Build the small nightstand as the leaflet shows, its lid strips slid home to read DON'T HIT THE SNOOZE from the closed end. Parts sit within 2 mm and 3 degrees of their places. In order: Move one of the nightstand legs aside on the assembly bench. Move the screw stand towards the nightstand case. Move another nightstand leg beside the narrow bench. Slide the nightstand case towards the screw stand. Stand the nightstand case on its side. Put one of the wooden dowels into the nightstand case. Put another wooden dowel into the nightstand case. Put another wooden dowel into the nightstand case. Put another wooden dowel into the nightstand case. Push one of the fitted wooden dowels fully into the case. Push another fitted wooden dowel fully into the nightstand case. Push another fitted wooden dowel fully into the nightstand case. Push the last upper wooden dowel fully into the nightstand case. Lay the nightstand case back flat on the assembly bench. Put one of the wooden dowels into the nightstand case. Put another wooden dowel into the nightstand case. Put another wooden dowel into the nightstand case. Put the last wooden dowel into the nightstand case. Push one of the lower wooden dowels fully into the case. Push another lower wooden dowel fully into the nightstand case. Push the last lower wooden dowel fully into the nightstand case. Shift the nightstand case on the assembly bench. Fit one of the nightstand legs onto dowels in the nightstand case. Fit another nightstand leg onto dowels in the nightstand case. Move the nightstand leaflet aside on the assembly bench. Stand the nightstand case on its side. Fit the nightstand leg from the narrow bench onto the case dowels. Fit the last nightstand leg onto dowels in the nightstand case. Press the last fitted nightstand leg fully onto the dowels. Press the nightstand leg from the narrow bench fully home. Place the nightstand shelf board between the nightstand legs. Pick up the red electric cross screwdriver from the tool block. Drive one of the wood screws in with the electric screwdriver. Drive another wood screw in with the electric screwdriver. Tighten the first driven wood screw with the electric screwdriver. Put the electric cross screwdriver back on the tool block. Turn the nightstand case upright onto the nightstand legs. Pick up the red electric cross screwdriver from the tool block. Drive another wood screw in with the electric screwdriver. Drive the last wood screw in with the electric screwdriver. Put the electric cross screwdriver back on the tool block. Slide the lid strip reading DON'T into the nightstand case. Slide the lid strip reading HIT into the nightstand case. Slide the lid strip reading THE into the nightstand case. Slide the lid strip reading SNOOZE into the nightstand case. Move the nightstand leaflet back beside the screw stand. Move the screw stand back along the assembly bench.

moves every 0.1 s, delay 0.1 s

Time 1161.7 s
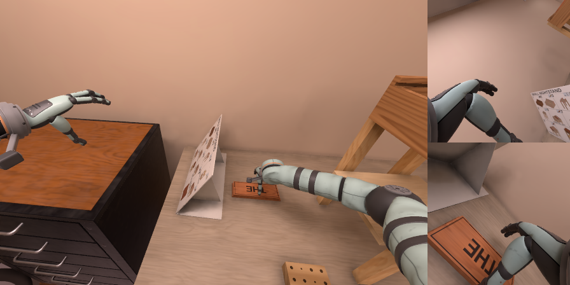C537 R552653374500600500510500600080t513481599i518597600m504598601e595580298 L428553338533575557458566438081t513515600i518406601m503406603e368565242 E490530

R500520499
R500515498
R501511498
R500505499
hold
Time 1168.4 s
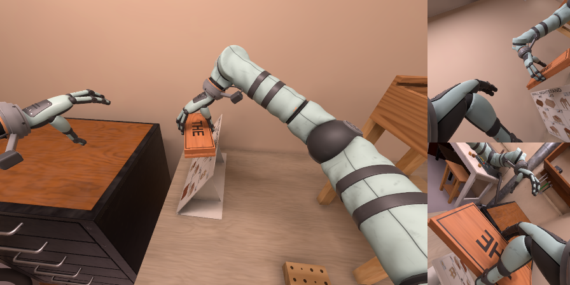C538 R487570356500600500401500486074t513491604i517578606m504578606e559550314 L429553338533575557458566438081t513515600i518406601m503406603e368565242 E490530

hold
hold
hold
hold
R502496498 L502497498
R502491498e496494498 L501492498e501493500
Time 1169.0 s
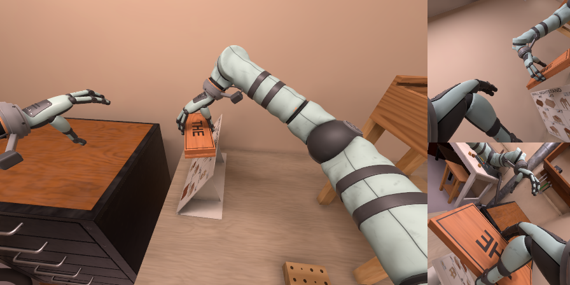C538 R487570356500600500401500486074t513491604i517578606m504578606e559550314 L429553338533575557458566438081t513515600i518406601m503406603e368565242 E490530

R502485498e494488496 L501486498e501485499
R502480497e493483495 L502480497501500500500e502480498
R502477497e491481494 L502477497e502478499
R501472498e490477494 L501473498e503476500
R501476499e490478494 L501476499e503479501
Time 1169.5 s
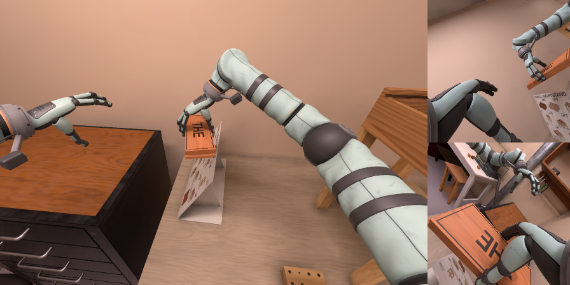C536 R487569359500600500401500486074t513491604i517578606m504578606e557550316 L428552341533574558458567438081t513515600i518406601m503406603e368564244 E490530

R501478499e491479494 L501478500e503480501
R501478499501500500500e492478494 L501479500e503480501
R502478499e493478494 L502479499e503480500
R502477498e491476494 L502477498e503478500
R501476498t498524503i500486501e491476495 L501476498e503478501
